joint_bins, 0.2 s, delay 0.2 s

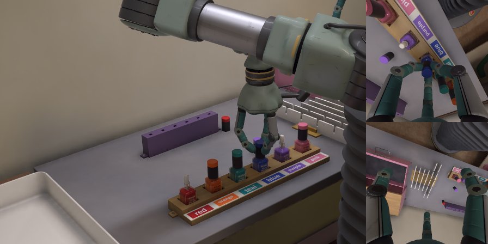R joints 109 32 -80 106 -116 131 121, 433 -130 300, 0 0 -100, 0 100 0, 142, tips 0 -82 147, 71 41 147, -71 41 147. L joints 110 42 -124 129 -113 77 -115, 381 198 77, 0 0 -100, -100 -6 0, 17, tips 0 16 146, 12 -10 146, -16 -6 146. Torso joints 307. Base. Camera -531 749 616, 85 -34 -41, -40 -91 -6

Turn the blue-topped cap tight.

128 128 128 128 128 128 128 255 128 128 128 128 128 128 128 128 128 130 127 125 129 128 124 100 2 128 128 128 128 129 127 129 127 128 128 128 128 128
